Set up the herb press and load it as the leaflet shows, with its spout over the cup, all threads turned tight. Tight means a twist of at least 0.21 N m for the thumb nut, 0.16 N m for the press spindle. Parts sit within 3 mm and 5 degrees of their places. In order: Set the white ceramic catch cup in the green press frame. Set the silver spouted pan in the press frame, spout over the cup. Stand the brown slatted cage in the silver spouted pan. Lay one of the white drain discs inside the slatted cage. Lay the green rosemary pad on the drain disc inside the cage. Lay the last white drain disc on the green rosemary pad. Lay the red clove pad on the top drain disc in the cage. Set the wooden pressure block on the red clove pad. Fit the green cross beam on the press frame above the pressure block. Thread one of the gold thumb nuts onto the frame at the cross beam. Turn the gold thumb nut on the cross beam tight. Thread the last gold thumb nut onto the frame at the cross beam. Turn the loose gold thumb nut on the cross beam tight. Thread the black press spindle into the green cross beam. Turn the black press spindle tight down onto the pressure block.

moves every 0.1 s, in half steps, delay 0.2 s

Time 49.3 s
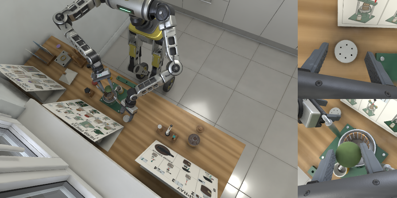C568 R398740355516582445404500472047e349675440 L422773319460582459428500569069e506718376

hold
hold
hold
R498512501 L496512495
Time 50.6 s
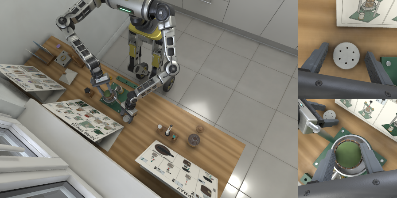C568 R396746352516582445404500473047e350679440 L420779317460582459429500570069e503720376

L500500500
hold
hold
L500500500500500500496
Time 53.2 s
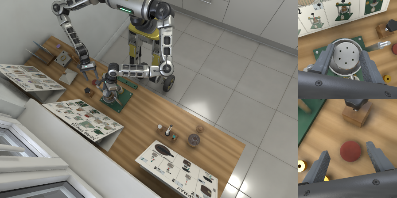C568 R356771393506582443401500490069e329687481 L395742352449582475456500590049e494711371

hold
hold
R502512493 L500508500
R503526488 L500516500
R502528486501500502500 L499518498
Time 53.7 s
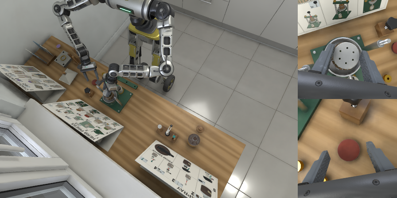C568 R355772393506582443401500490069e329688480 L395743353448582475456500590049e494712371

R500522490 L499514498
R501514494
hold
R500500500
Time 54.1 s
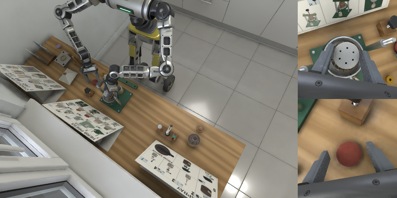C568 R356777391506582443401500490069e331692477 L394746353448582475456500590049e494713372

hold
R500500500500500500476 L502500499500500500513
hold
R500500500
hold
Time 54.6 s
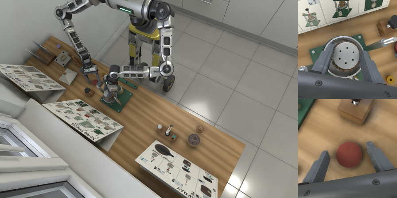C568 R356778391506582443401500490050e331692477 L395746352448582475456500590062e494713372

hold
R500500500500500500497
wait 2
R500480500 L510484510500496500500
R504458499 L526468518500492500482
R525444496e494470499 L557464515500488500500
R550440489 L584470508500484500500
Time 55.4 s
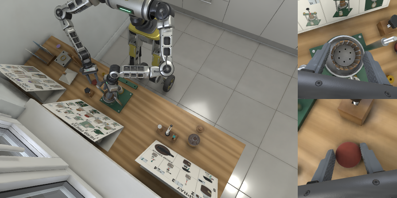C568 R356775391506582443401500490048e330689478 L396744354449582474455500589059e496712371

R569440482 L602482495500482500500
R577444479 L608492483500480500500e597480509
R579448475 L608500473502480499500e599474515
R579448472 L607508468502480499500e598472523
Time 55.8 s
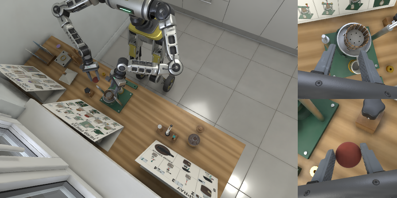C568 R368762388505582443401500490048e331686473 L415738354452582467444500583044e515710372

R580450466 L606512464500480500500
R578454460 L604514461500480500500
R572454452e534482429 L602516459500480500500
R566458445e541476426 L601518458500480500500
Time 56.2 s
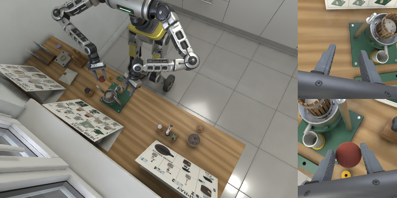C568 R385750381506582443401500490048e335684460 L439740347458582461432500573044e536702378

R553464431 L601518458500480500500
R538472421 L600520456502480499500
R512484420 L599522455500480500500
R492496428 L599524455500480500500
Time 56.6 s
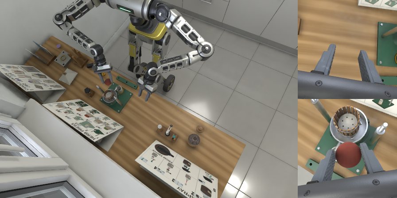C568 R399741365505582443400500490048e345680444 L464744336465582454420500560044e551691386

R483504445 L600524453499480498500
R482506463 L599524452499480498500
R489504483 L598526453500480500500
L598526453500480500500
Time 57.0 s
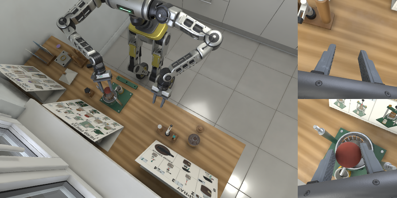C568 R397741353506582444401500490048e350681439 L484749327472582450413500549044e557680392

R500500500 L598526453500480500500
L598528453502480499500
L596530451502480499500
L596532451500480500500
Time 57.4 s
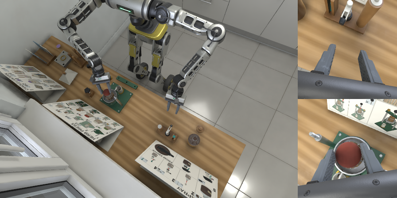C568 R396741352506582443401500490048e351681439 L508756315481582446406500533044e559676394

L593532451500480500500
L592532452499480498500
L589534452499482498500
L583534457500482500500
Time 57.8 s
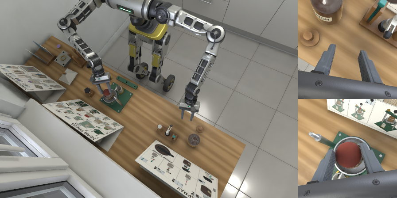C568 R396741352506582443401500490048e351681439 L529763304489582444402500518044e558681393

L560530467500486500500
L539524478499492498500
L520512490499496498500
hold
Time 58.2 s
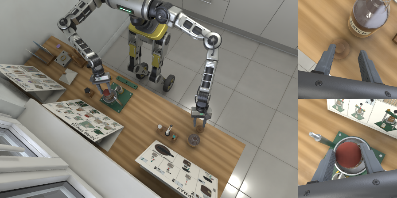C568 R396741352506582443401500490048e350681439 L542769297495582443400500509044e554689390

hold
hold
R500510500 L499514496
R498518501 L498526491
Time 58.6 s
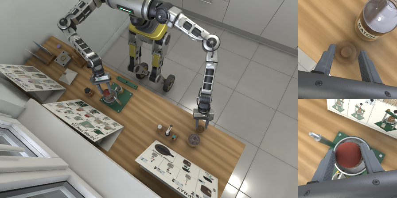C568 R396742352506582443401500490048e350681439 L544770296496582443400500508044e554689390

R500520500 L497530490
R499518498 L498524491500498500500
R500510500 L499514496
hold
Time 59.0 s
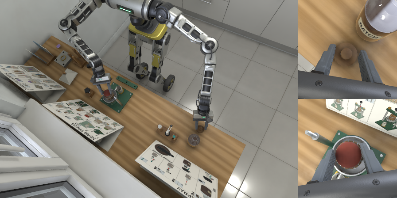C568 R396745352506582443401500490048e351684439 L543776295496582443400500507044e551695389

hold
hold
R500500500500500500514 L500500500500500500473
hold
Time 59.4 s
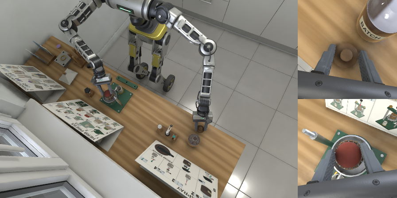C568 R396746352506582443401500490048e351684439 L544776294496582443400500507044e551696389

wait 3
L500500500500500500495
hold
hold
R491484502500502500500 L500478500
R478466504500506500500 L494456502500502500500
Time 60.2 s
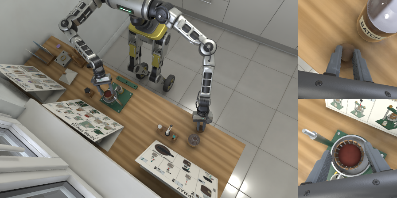C568 R396746352506582443401500490062e351684439 L544776294496582443400500507020e551696389

R452458509499514498500e474468522 L467450520500506500500
R424462516500522500500 L436458541500512500500
R409464519500526500500 L419466552500516500500
R405468520500526500500 L414470556501516502500
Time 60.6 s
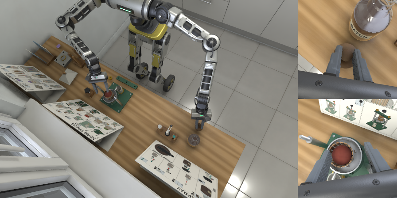C568 R386738354500582443400500500062e346678444 L536767299494582443401500511020e556686391

R400472521500526500500 L411474555501516502500
R400474521500526500500 L409474555501516502500
R400476521500526500500 L409474555500516500500
R400478521500526500500e480484536 L410476554500516500500
